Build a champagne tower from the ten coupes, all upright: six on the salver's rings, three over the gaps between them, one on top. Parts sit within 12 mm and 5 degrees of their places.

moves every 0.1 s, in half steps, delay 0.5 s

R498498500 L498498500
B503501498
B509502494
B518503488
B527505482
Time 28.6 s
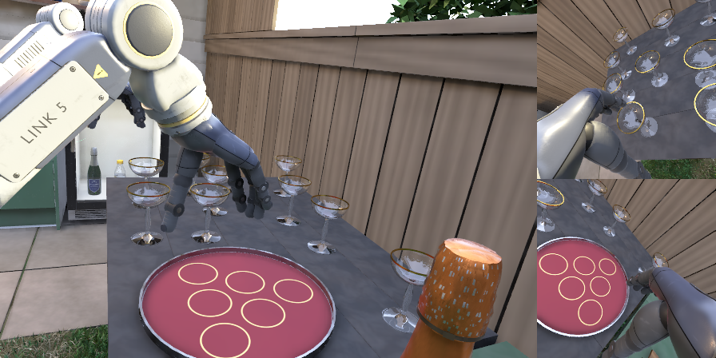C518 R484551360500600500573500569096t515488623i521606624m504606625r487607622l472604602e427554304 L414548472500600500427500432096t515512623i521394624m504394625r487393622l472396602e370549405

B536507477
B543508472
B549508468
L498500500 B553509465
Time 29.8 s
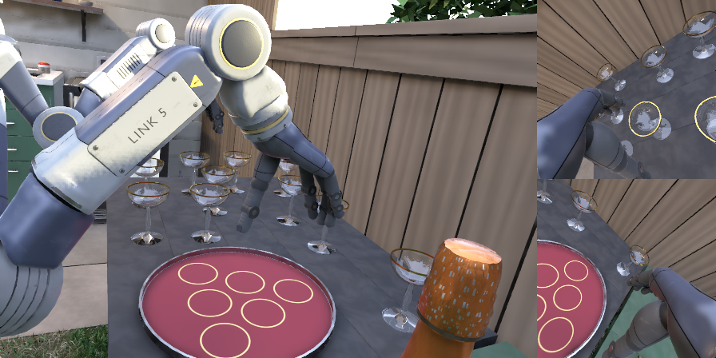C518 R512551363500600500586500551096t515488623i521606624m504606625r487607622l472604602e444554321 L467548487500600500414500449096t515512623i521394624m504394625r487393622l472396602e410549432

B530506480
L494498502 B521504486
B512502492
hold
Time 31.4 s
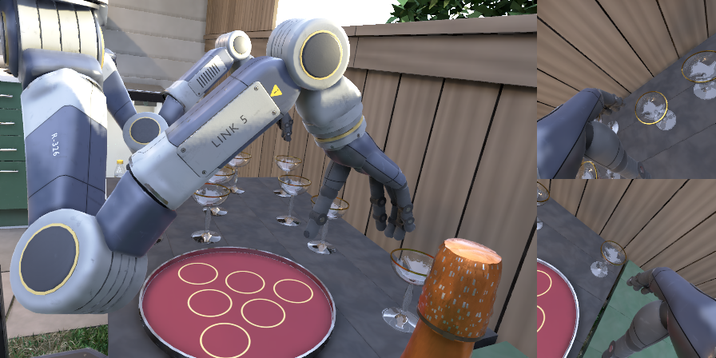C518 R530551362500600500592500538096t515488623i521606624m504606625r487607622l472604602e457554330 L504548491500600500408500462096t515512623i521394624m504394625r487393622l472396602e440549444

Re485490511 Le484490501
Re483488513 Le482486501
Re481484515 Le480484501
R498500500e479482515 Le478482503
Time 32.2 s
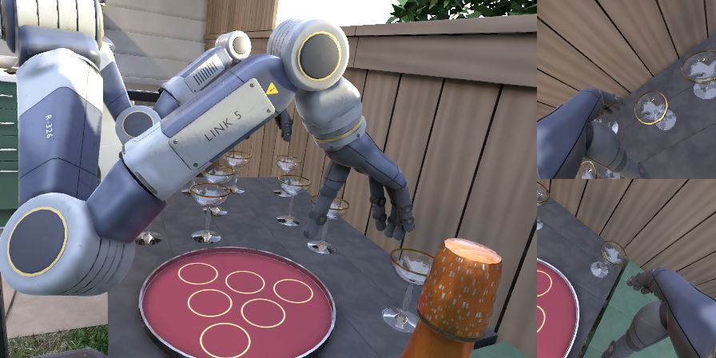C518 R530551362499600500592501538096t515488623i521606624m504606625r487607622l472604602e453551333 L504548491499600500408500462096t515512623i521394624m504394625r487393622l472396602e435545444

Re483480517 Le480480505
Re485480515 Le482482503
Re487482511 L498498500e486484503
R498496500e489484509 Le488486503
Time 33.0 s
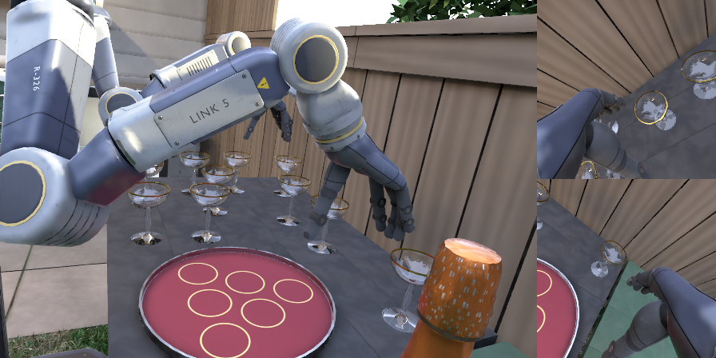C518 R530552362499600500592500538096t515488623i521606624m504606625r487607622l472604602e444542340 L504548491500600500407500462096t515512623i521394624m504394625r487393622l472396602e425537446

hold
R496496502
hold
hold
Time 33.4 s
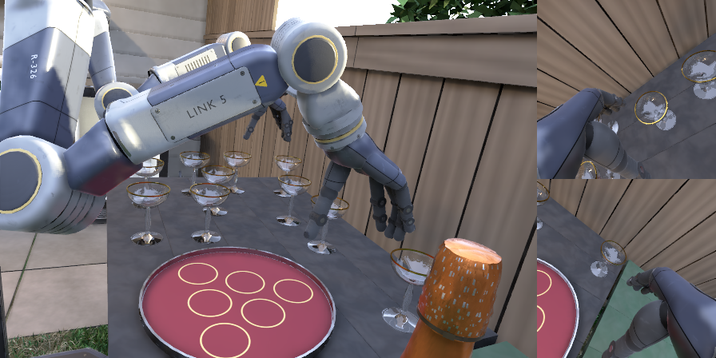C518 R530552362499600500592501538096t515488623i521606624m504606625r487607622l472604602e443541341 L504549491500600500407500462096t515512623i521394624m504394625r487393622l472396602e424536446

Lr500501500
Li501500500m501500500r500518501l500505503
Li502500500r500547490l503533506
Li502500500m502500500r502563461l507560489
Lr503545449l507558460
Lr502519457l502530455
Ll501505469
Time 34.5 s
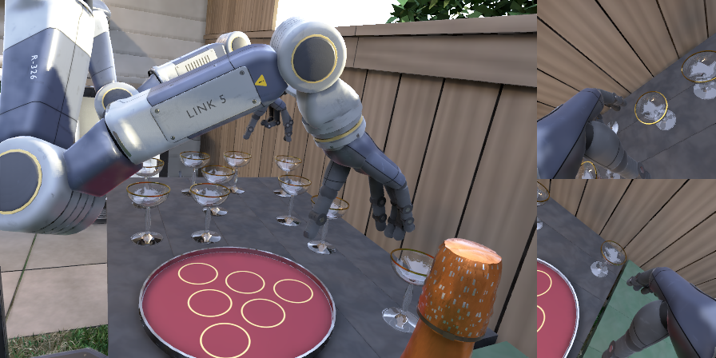C518 R530551362500600500592500538096t515488623i521606624m504606625r487607622l472604602e443541341 L504548491500600500408500462096t515512623i523394624m506394625r490460573l478463572e424536446

Ri502500500r501452490l503467506 Ll500500499
Rm502500500r502437461l507440489
Ri502500500r502456449l507442460
Rr501482461l502470454
Rr501498480l500494469
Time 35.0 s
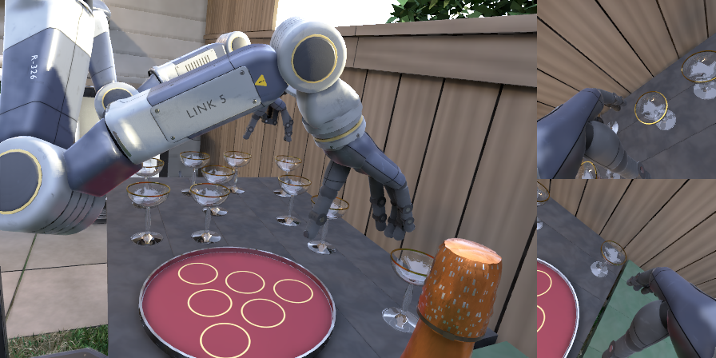C518 R530551362500600500592500538096t515488623i521606624m504606625r487602622l472603603e443541341 L504548491500600500407500462096t515512623i523394624m506394625r490460567l479461560e424536446

Rl501502489
Rr500500495l501500496
Rr500500498e505504516
Rl500500499e508512534
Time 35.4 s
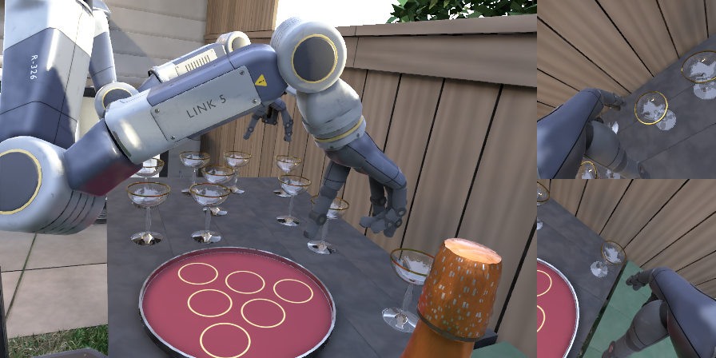C518 R530551362500600500592500538096t515488623i523605624m506606625r489541579l478538580e443541341 L504548491500600500407500462096t515512623i523394624m506394625r490460567l478461560e424536446

R498498502e512516541
Re512516539
Re512512537
Re512510535
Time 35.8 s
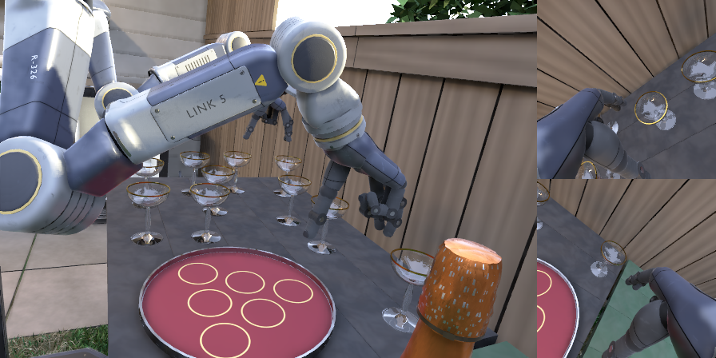C518 R530551362500600500592500538096t515488623i524605624m506606625r490540567l479539560e443541342 L504548491500600500407500462096t515512623i523394624m506394625r490460567l478461560e424536446

R491500512500498500500 L486500505500502500500
R482502533500492500500 L467504512500506500500
R469504558498484500500 L445510519500508500500
R458508584500478500500 L425516526500512500500
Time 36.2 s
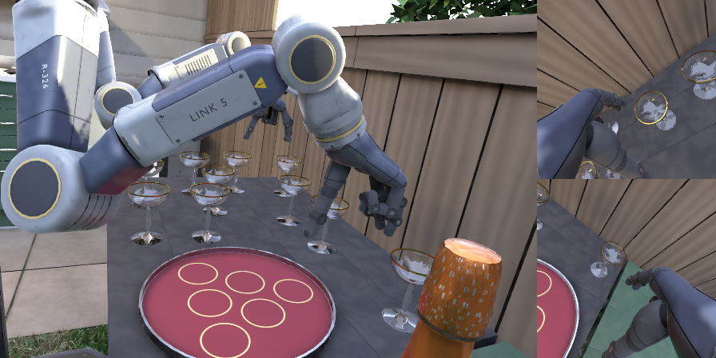C518 R530551362500600500592500538096t515488623i524605624m506606625r490540566l479539560e445544351 L504548491500600500408500462096t515512623i523394624m506394625r490460567l478461560e424536446

R453510598500474500500 L410518531498516500500
R451510602500474500500 L404520535498516500500
R451510602500474500500 L404522533500516500500
R451512602500472500500 L404522533500518500500e422532544
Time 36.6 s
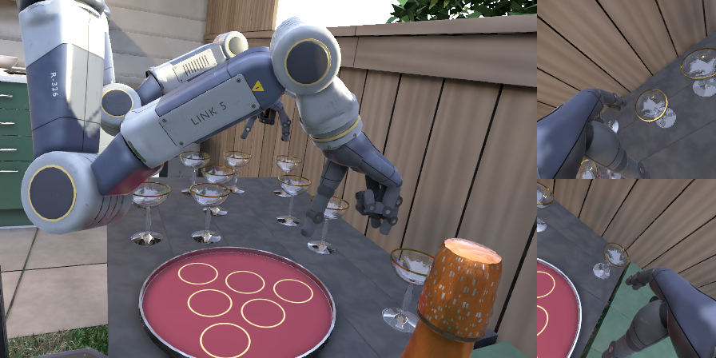C518 R527552369499600500590501544096t515488623i524605624m506606625r490540566l479539560e444547356 L498550493500600500406500465096t515512623i523394624m506394625r490460567l478461560e420539448

R457510588500476500500 L415518526498516500500
R469506566502482500500 L435514511498510502500
R475504551502486500500 L450510501500508502500
R478504545500488500500 L456508500500508500500
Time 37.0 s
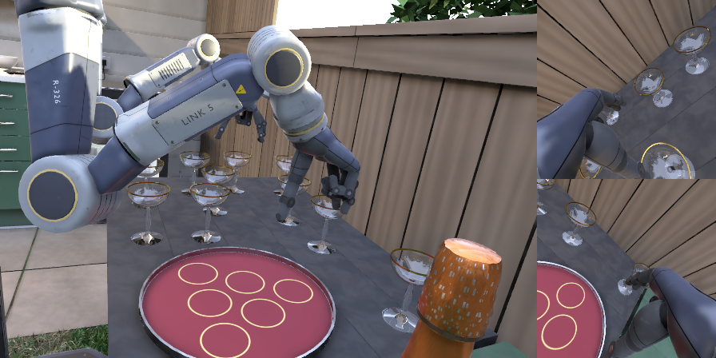C518 R518554387500600500581501558096t515488623i524605624m506606625r490540566l479539560e439550364 L481553499500600500403500475096t515512623i523394624m506394625r490460567l478461560e405548457

R473506549500488500500 L452508500500508500500e380484610
R461508562502482500500 L434514493500510500500e365464591
R446510575502478500500 L415520484500512500500e353446555
R426510568500474498500 L403522477498516500500e351426524
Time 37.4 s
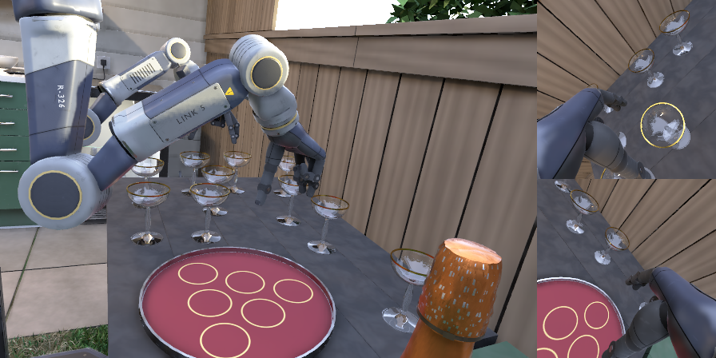C518 R510556406500600500570501572096t515488623i524605624m506606625r490540566l479539560e436551368 L463557503500600500401500486096t515512623i523394624m506394625r490460567l478461560e386552469

R409510551500474498500 L401520477498518500500e356408505
R398512543500474500500 L403522477498516500500e370396487
R394512539500474500500 L411524479498514500500e391392474
R396512537500472500500 L435528485500512500500
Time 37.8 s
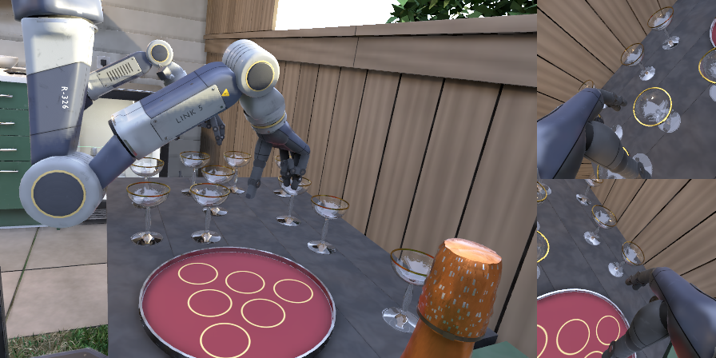C518 R502558420499600500560501580096t515488623i524605624m506606625r490540566l479539560e433552370 L450560502500600501400500494096t515512623i523394624m506394625r490460567l478461560e357545489

R396512537500472502500 L460530492500510500500e465456476
R396512539500474502500 L482522495e489486481
R398512539500474500500e421466480
R398516537500472500500e436468461
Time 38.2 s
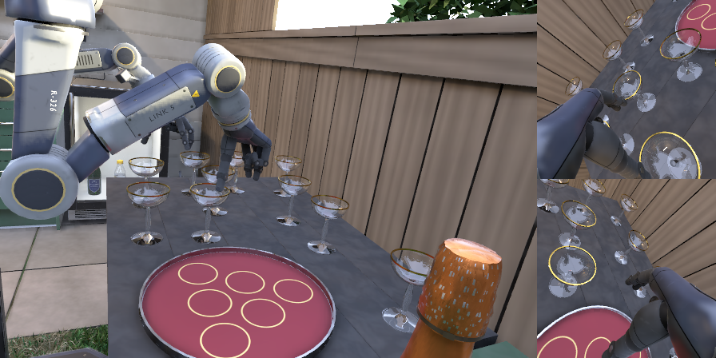C518 R481561430501600500543500591096t515488623i524605624m506606625r490540566l479539560e413551381 L429565497500600500400500506096t515512623i523394624m506394625r490460567l478461560e328523486

R402518533500474500500
R425522526500480502500
R451526518500484502500
R478520507
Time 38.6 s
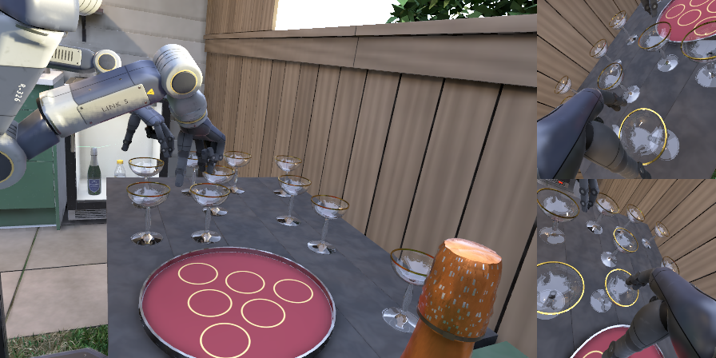C518 R461563438500600500526500597096t515488623i524605624m506606625r490540566l479539560e392544383 L424569496501600500401501510096t515512623i523394624m506394625r490460567l478461560e323517483

R494508502502496500500
hold
R502498498500500500500
hold
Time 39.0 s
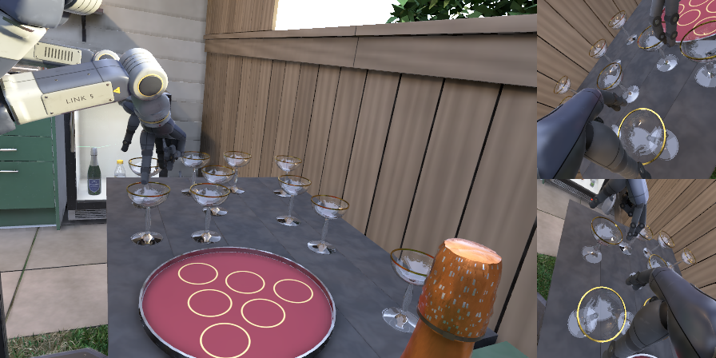C518 R441568445500600499507501600096t515488623i524605624m506606625r490540566l479539560e383538377 L424569496500600500401500510096t515512623i523394624m506394625r490460567l478461560e323517483

R500500498
R502510496
R504522494
R504530494
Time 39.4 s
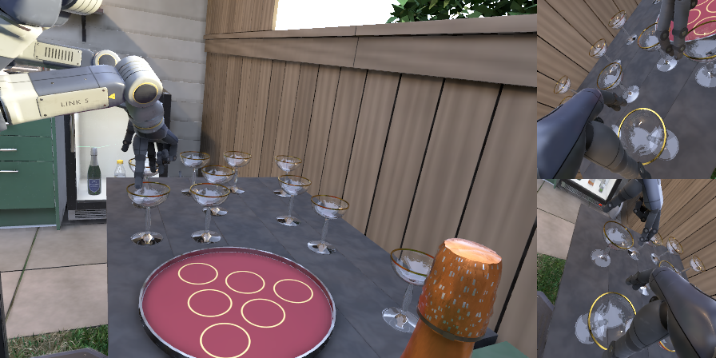C518 R440569446500600500505500600096t515488623i524605624m506606625r490540566l479539560e383538376 L424569496500600500401500510096t515512623i523394624m506394625r490460567l478461560e323517483

R502532496
R500526498
R500518498
R500510498
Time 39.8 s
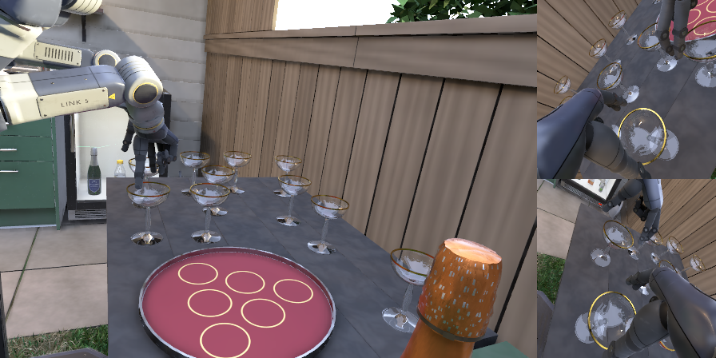C518 R441571445500600500505500600096t515488623i524605624m506606625r490540566l479539560e382538376 L424569496500600500401500510096t515512623i523394624m506394625r490460567l478461560e324517483

hold
hold
hold
Rt500505501i500492501m500495500
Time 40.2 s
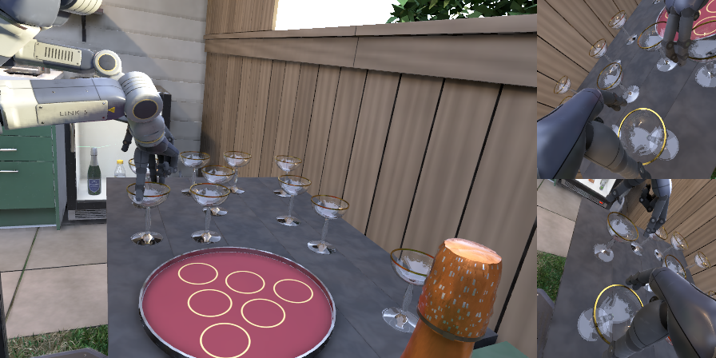C518 R441577445500600500505500600096t515488623i524605624m506606625r490540566l479539560e381537375 L424569496500600500401500510096t515512623i523394624m506394625r490460567l478461560e323517483

hold
Ri500493501m500495500
Rt500507500i500495500m500495500
Ri499500500m500495500
Rt500501500i500501500m500495500
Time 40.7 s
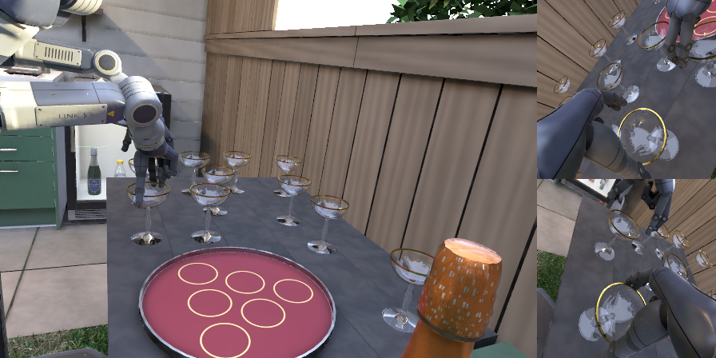C518 R441578445500600500505500600096t515489623i524603625m506605625r490540566l479539560e381537375 L424569496500600500401500510096t515512623i523394624m506394625r490460567l478461560e323517483

Rm500495500
Rm500495500
Rt500503501m501500500
Rt500510502i500497501m500499500r500500499
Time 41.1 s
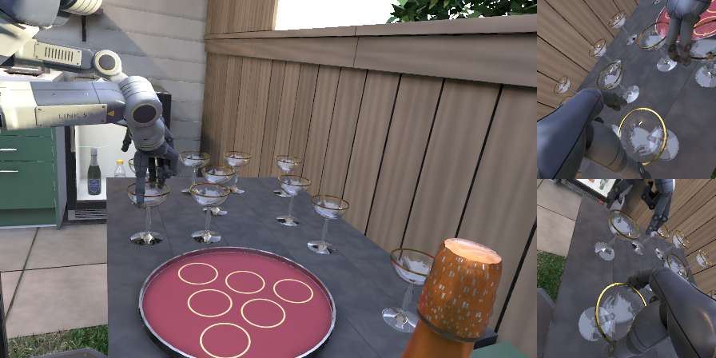C518 R441578445500600500505500600087t515496624i524598625m506597625r490540566l479539560e381537375 L424569496500600500401500510096t515512623i523394624m506394625r490460567l478461560e323517483

Rt500516502i499494501m500496500r500500497l501500497
R500496498t500518501i499492501m500492500
R500480498502502500500t500516501i499491501r500500497e496496508
R504462496502506500500m500491500r500500497l501500497
R517458479500510500500r500500497
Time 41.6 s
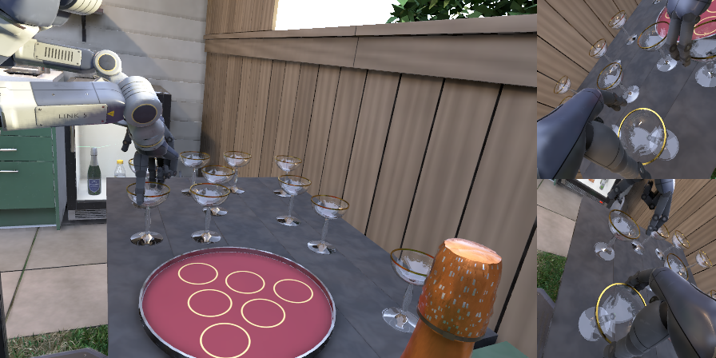C518 R441578445500600500505500600088t515494624i524598625m506595625r490540566l479539560e381537375 L424569496500600500401500510096t515512623i523394624m506394625r490460567l478461560e323517483

R534466458500514500500r500500497
R549480436500518500500r500500497l500500498e506504504
R560492423500518500500e514510501
R566496419500520500500e517512513
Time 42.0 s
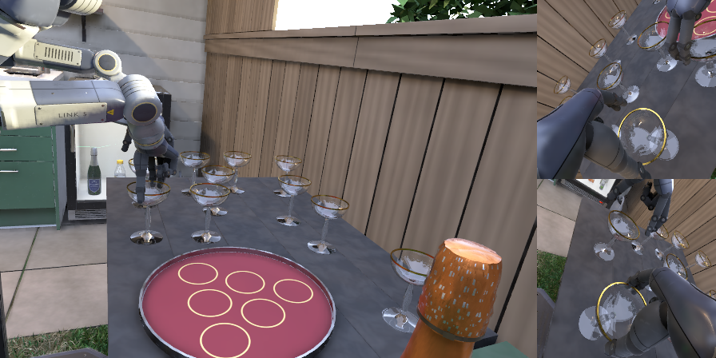C518 R441575444500600500507500600083t515498624i524597625m506596625r490540563l479539557e380536376 L424569496500600500401500510096t515512623i523394624m506394625r490460567l478461560e324517483

R566498417500520500500r500501498l500501498e523516523
R566500417500520500500e533522512
R566500419498520500500 L500500500
R566500419498520500500r500501499l500501499
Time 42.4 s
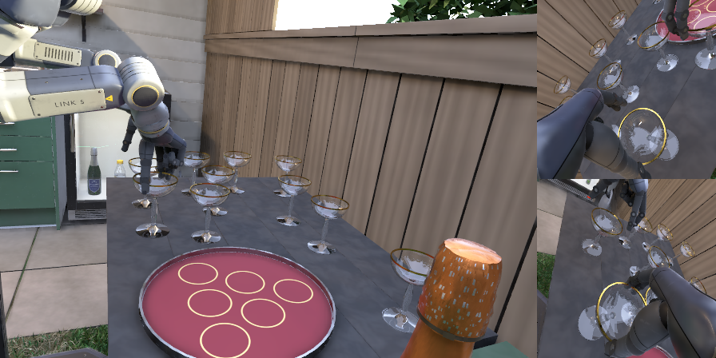C518 R449569434500600500518500598083t515498624i524597625m506595625r490539559l479539554e382537377 L424569496500600500401500510096t515512623i523394624m506394625r490460567l478461560e324517483

R564500417500520500500
R564500419500520500500
R560498423500520500500r499502499l500501500
R549498436498516500500
